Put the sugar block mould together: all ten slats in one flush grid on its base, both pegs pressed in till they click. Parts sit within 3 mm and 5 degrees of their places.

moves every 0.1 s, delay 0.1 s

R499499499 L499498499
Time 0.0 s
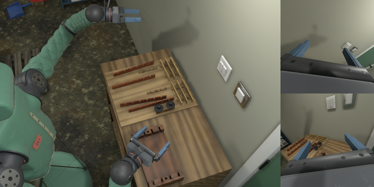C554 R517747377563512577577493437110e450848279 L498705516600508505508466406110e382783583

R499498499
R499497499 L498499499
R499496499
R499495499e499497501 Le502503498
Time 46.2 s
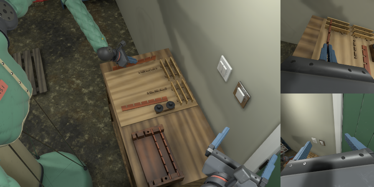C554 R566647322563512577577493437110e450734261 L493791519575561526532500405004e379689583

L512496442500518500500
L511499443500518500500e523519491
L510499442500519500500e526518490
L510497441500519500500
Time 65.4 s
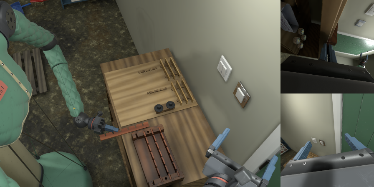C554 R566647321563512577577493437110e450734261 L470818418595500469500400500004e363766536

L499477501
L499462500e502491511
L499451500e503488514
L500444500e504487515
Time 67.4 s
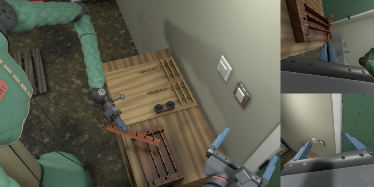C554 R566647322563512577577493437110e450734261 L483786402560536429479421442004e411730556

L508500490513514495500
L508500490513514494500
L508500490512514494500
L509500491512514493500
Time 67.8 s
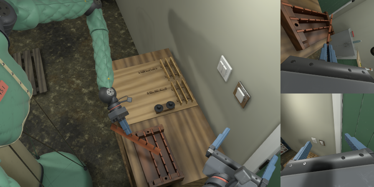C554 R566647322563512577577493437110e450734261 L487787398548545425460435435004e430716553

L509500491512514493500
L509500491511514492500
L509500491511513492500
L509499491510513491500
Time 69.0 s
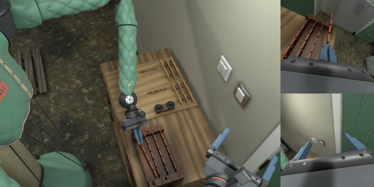C554 R566647321563512577577493437110e450734260 L500788385527561425409491460004e471677526

L504516496503508493500
L502517498
L500513500500501499500
L498507501
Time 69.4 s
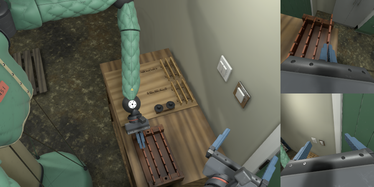C554 R566647321563512577577493437110e450734261 L502794383525562425405500468004e474679521

hold
hold
hold
L499500501
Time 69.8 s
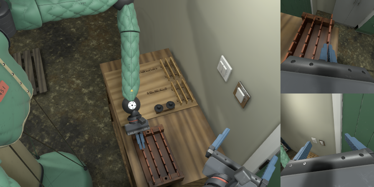C554 R566647321563512577577493437110e450734260 L502796383525562425405500468004e474681521

L499501501
L498503501
L498504501
L499505500500500499500
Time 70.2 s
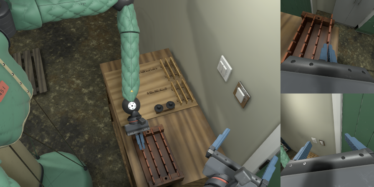C554 R566647321563512577577493437110e450734260 L502797383525562425405500468004e474682521

L500505499
L500505499
L500506500499500500500
L499509501498500499500
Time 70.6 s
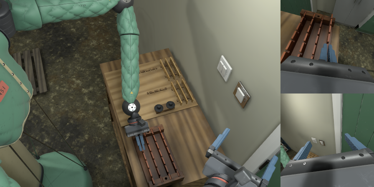C554 R566647321563512577577493437110e450734261 L502800383525561425405500468004e473686521

L498512502498500499500
L499511502498500499500
L499509502
L498506502
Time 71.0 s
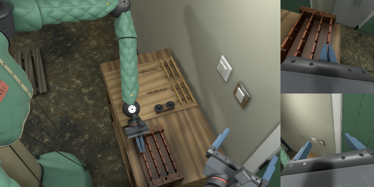C554 R566647321563512577577493437110e450734260 L502806383525559423405500468004e469695523

L499502501
L499500500499500500500
hold
hold
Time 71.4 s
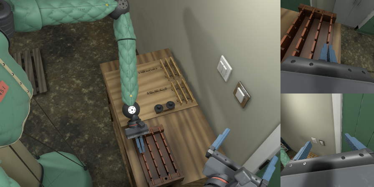C554 R566647321563512577577493437110e450734260 L502807383526559423405500468004e468697523

L499499501500500500515
hold
hold
hold
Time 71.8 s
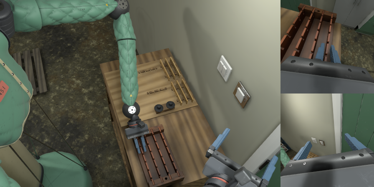C554 R566647321563512577577493437110e450734261 L502807383525559423405500468019e468697523

L499497501
L499488501
L500478503500500500504
L506471513
L513469525
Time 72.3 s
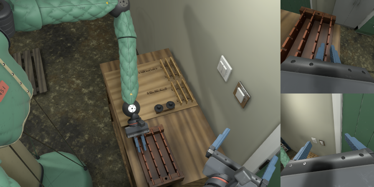C554 R566647321563512577577493437110e450734261 L502801384525559423405500468023e469689526

L518480537
L521493545
L524500549
L525500549
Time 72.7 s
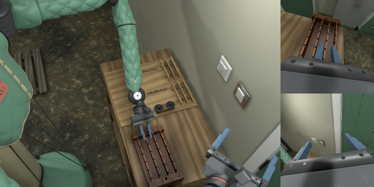C554 R566647321563512577577493437110e450734261 L510794398525559423405500468023e463684535

L525500548499500499500
L524499547
L524500549
L525499549
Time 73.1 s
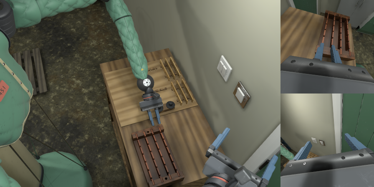C554 R566647322563512577577493437110e450734260 L521795418526558423405500469023e452687547

L524500547
L524500547e489507507
L525499548
L525499547
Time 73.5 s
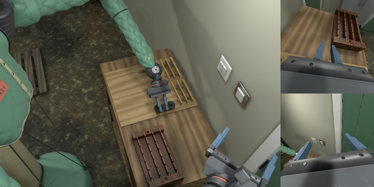C554 R566647322563512577577493437110e450734260 L532795439526558423405500469023e443690554

L524500549500500500500
L524499546
L524500546e503508495
L523502544e507509492
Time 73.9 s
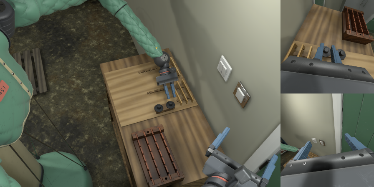C554 R566647322563512577577493437110e450734260 L544796460525558422405500469023e439692556

L518510536e509514489
L511518522
L505518510
L501512502
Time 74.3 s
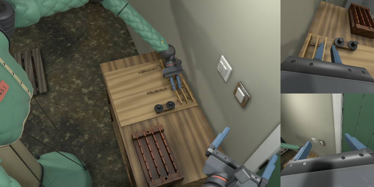C554 R566647322563512577577493437110e450734260 L552801475525558422405500469023e440696555

L499505499
hold
L499498499
hold
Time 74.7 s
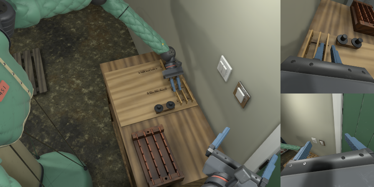C554 R566647322563512577577493437110e450734260 L553804476526558422405500469023e440698553

hold
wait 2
L499498498
hold
hold
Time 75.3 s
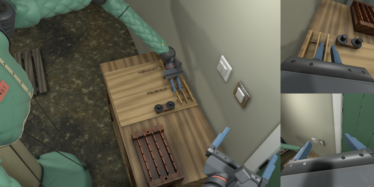C554 R566647322563512577577493437110e450734260 L553804475526558422405500469023e440699553

hold
L499505499
L499511499
L499513499
L499510499499500500500
